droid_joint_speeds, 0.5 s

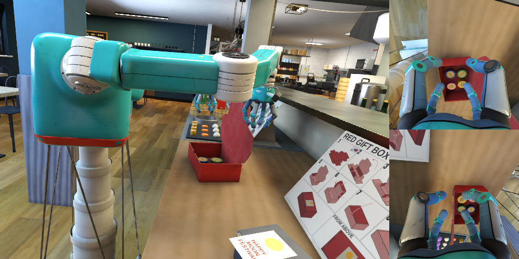R joints 84 40 -58 77 88 -100 -81, 539 -157 1013, 1 5 -100, -70 72 3, 44, tips 0 -29 123, 28 0 123, 0 28 123, -29 0 123. L joints 76 54 -58 106 88 -98 -73, 455 203 985, 5 1 -100, 76 64 4, 63, tips 0 38 123, 37 0 123, 0 -38 123, -38 0 123. Torso joints 426. Base. Camera 149 -870 1180, 23 94 -26, 97 -22 10

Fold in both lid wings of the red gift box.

[0.00, 0.00, 0.00, 0.01, 0.00, 0.00, 0.01, 0.65, 0.000, 0.000, 0.000, 0.000, 0.000, 0.000, 0.000, 0.000, 0.000, 0.000, 0.000, 0.000, 0.17, -0.22, 0.01, -0.79, 0.01, -0.05, -0.39, 0.50, 0.000, 0.000, 0.000, 0.000, 0.000, 0.000, 0.000, 0.000, 0.000, 0.000, 0.000, 0.000, 0.000, 0.000, 0.000, 0.000]
